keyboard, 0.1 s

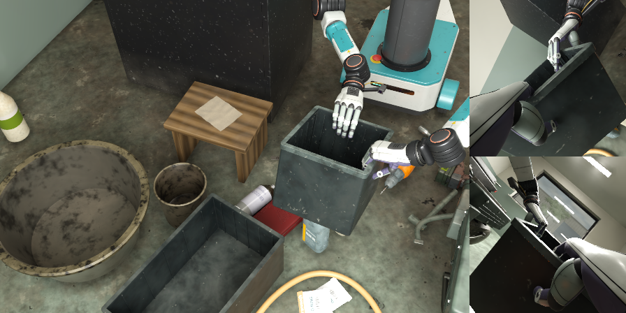R 240 1177 1032, -26 68 -69, -13 -73 -67, 48, tips 16 17 122, 21 93 122, 3 65 124, -12 75 120, -28 75 107. L 275 1152 871, -39 91 -11, 75 25 -62, 1, tips 16 -34 122, 19 -52 120, 3 -49 121, -12 -49 119, -27 -61 107. Camera 1583, -6 77 63, 100 7 0

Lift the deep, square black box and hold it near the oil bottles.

R> z18 thumb 0 -5 0 index 0 1 0 middle 0 7 0 ring 0 3 0 little 0 4 -1 L> x1
